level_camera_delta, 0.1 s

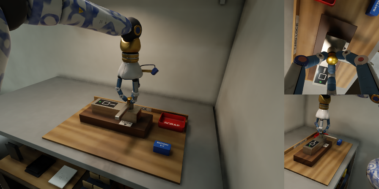R -37 268 528, 0 100 0, -52 0 -86, 20, tips 0 -17 146, 17 9 146, -15 9 146. Camera 411, 2 43 90, 100 -4 0

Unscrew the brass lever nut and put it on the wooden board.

R500499500500478500485t500511495i486492493m512493494
